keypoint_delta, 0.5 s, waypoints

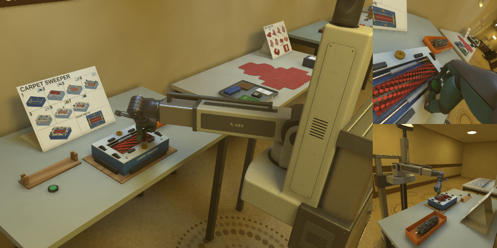R -127 813 1348, -2 100 0, 27 1 96, 14, tips 17 23 105, 17 71 105, 7 33 70, -8 28 65, -16 31 56. Base. Camera 912, 4 48 88, 100 -8 0

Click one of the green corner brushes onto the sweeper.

R580516551501499518504499487t501509498i501490497m500500501r500500499l501500502 B500500500
